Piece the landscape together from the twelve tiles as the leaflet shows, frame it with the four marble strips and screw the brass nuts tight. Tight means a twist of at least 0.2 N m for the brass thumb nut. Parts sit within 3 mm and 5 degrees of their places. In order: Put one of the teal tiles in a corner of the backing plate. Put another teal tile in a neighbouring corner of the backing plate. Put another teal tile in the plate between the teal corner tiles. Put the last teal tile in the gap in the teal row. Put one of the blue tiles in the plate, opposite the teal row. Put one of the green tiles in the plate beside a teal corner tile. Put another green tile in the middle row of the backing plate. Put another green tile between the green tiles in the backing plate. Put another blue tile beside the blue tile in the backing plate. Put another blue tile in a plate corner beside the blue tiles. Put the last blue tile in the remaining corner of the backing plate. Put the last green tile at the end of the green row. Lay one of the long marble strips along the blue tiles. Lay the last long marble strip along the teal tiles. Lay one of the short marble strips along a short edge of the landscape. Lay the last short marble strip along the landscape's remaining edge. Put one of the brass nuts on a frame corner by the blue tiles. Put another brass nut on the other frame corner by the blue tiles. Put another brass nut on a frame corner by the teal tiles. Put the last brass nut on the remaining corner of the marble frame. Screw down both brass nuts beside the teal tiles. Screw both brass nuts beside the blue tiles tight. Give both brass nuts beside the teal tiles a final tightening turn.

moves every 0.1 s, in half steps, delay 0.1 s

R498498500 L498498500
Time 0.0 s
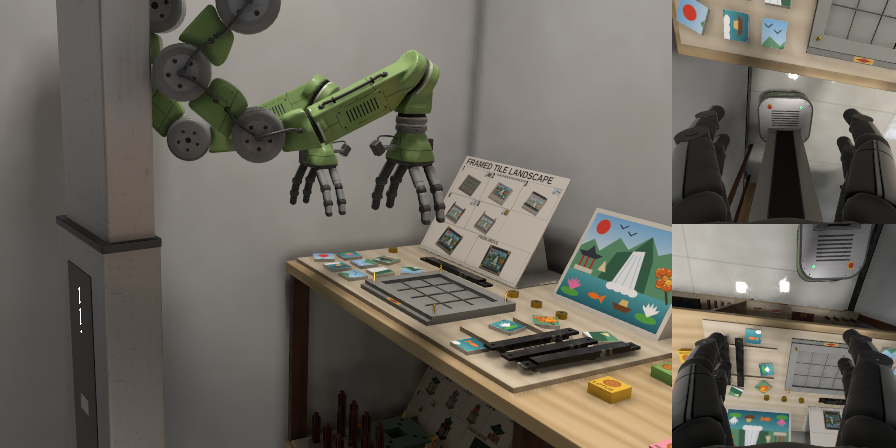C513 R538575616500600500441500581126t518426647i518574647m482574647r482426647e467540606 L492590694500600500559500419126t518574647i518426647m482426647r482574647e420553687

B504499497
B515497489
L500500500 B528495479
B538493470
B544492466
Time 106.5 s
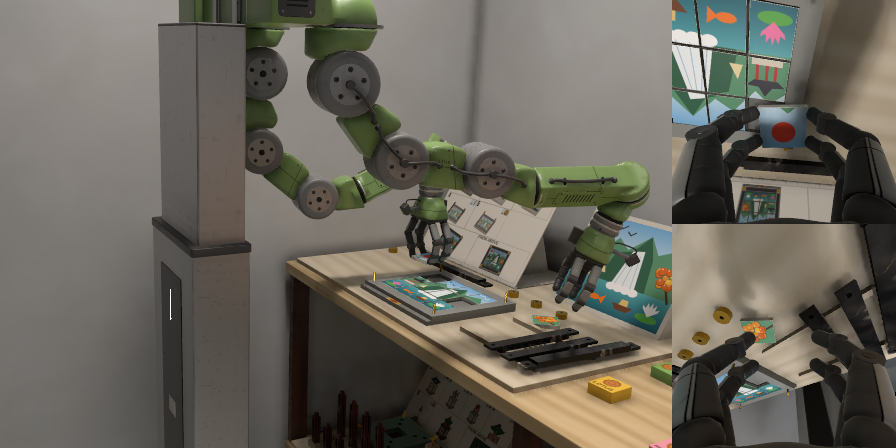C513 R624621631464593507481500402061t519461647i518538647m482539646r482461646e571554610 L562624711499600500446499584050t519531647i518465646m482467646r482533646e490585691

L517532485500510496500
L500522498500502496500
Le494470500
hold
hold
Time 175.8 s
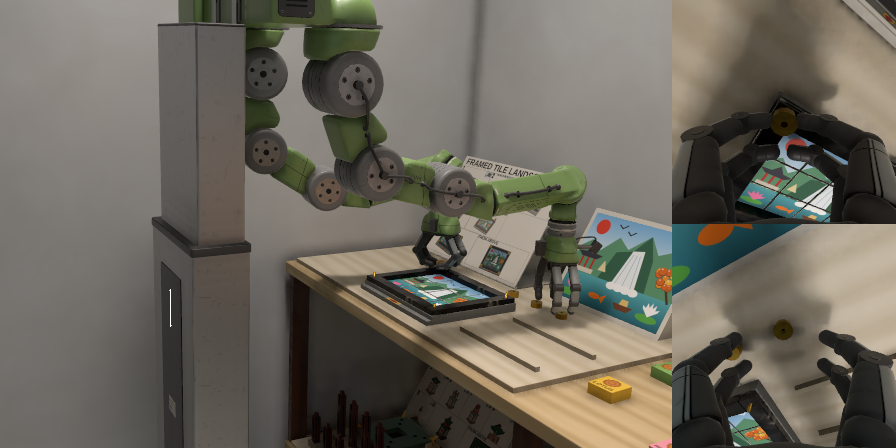C513 R624632655500600500510500401081t518447647i518544646m482546646r482455646e555566620 L568634717500600500585500447021t518518630i518482630m482488628r482511628e495580694

R498506500t500509496i500489489m500488487r500511488 Li501509496m500502499r500498499
R496506500t500509493i500495494m500490492r500509493 Li501509496
R498504500t500509489i500497498m500497496r500503497 Li501509496
R498506500t500512488i500497499m500498499r500503499 Li501509497
R498506498t500510491m500498499
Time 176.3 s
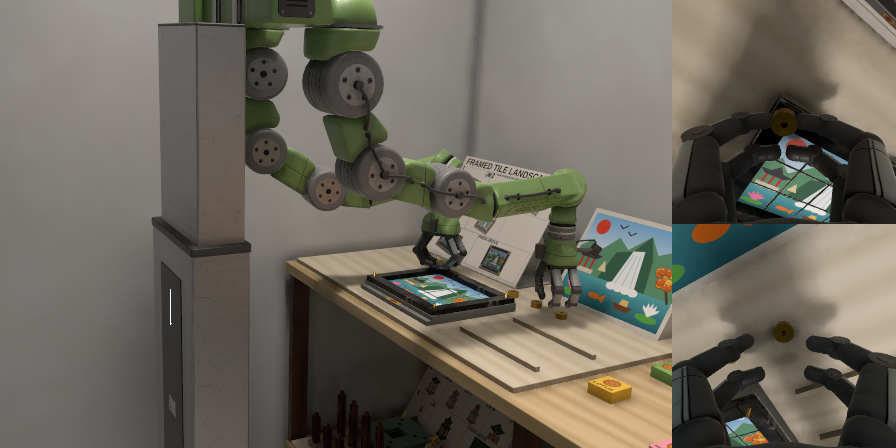C513 R624634655500600500510500401051t518462639i518530631m482529631r482471631e555566620 L568634718500600500585500447020t518518630i518482630m482490627r482510627e495580694

R498504498t500504500i500497499m500496499r500504499 Li501508497m500499501r500501501
R498504500t500498505i500493498m500492498r500507498
R498506500t500496501i500500501m500499500r500500501 Li501507497
R496506500t500501496i500502501m500502501r500498501 Lt500496498i501507497m500499500r500501500
R496504500t500503495 Li501507497
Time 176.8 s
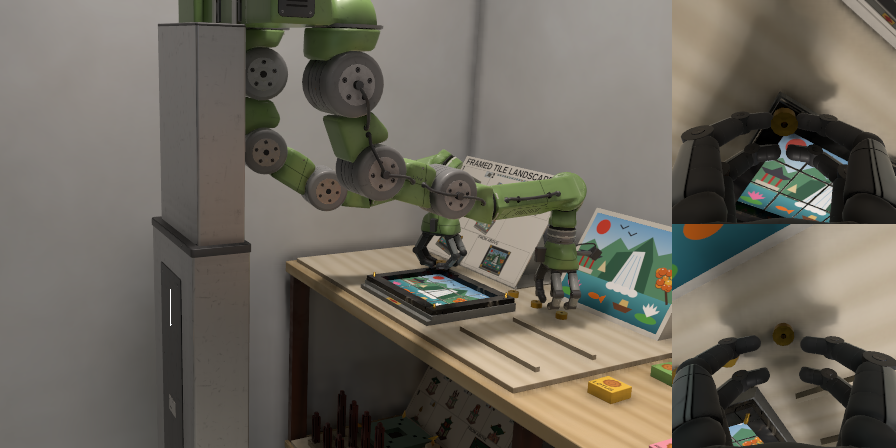C513 R624636655500600500510500401039t518468635i518524630m482524630r482476630e555567620 L568634718500600500585500447020t518518631i518482630m482489628r482510628e495580694

R498502500t500503497 Li501507497m500499500r500501500
R498502498t500503499 Li501507497
R498502498t500502500 Li501508497
R498504500 Lt500495498i501508497m500501500r500499500
Li501509496r500498499
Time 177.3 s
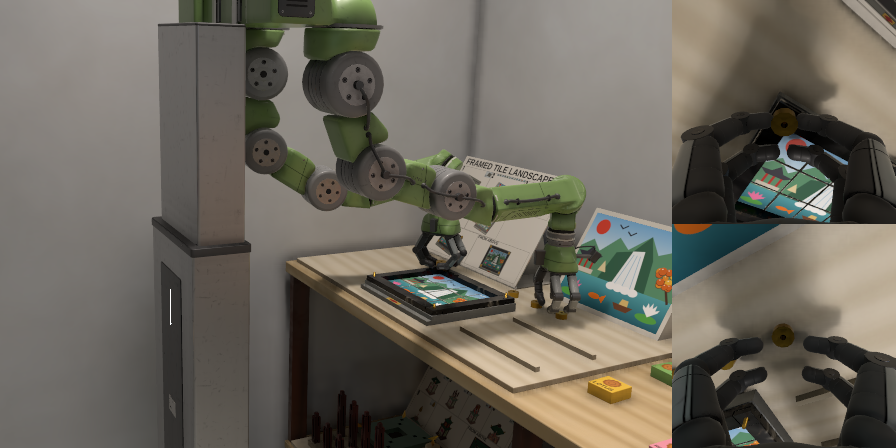C513 R624637655500600500510500401038t518473631i518527631m482527631r482473631e555567620 L568634718500600500585500447021t518518630i518482630m482488628r482511628e495580694

R498500500 Li501509496
R498500500
R498502498 Li501508497
R498510498
R498526500 Li501508497r500501501
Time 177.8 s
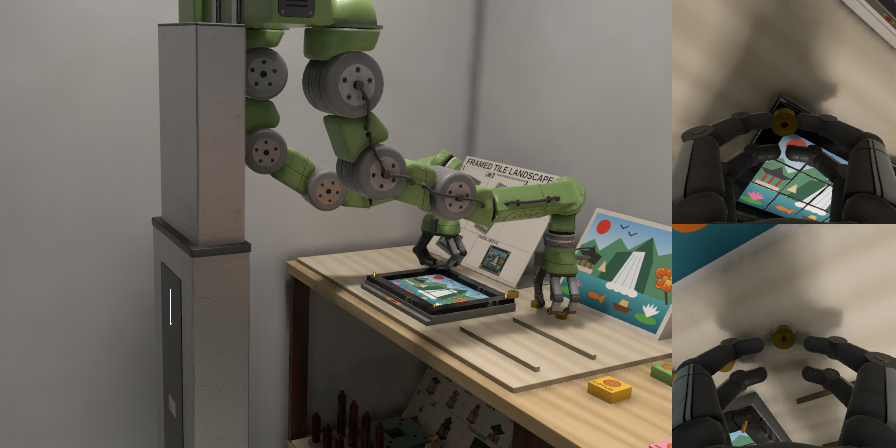C513 R624638655500600500510500401038t518473631i518527631m482527631r482473631e555567620 L568634718500600500585500447020t518518630i518482630m482489628r482510627e495580694

R498528500 Li501507497
Li501507497m500499500
Lt500496498i501507497r500501500
Li501507497
hold
Rt500505500i500495500m500494500r500505500 Lt500498499i500504499
Rt500511500i500489500m500489500r500511500 Lt500500501i500501500
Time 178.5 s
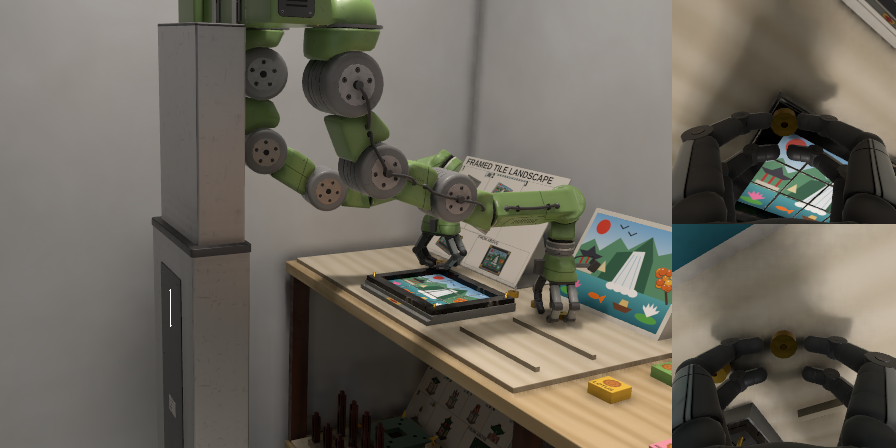C513 R624642655500600500510500401038t518473631i518527631m482527631r482473630e556568621 L568634718500600500585500447021t518518630i518482630m482489628r482511628e495580694

Rt500501499i500498499m500497499r500503499 Lt500501500i500499500m500499500r500501500
Rt500502498i500494497m500495497r500506497 Lt500502500i500498500m500498500r500502500
Rt500504498i500491496m500492496r500508496 Lt500502499i500498500m500497500r500503500
Rt500506498i500491496m500491496r500509496 Lt500503500i500497500m500497500r500503500
Rt500506498i500492497m500493498r500507498 Lt500507500i500492500m500489502r500511502
